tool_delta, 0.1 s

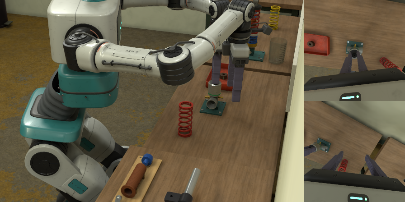R 256 732 1389, 0 100 0, 0 0 -100, 90. L 231 809 1623, 0 100 0, -2 0 -100, 19. Base. Camera 932, 0 49 87, 100 0 0

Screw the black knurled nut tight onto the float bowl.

R500500500500500500500 L500500500500500556481
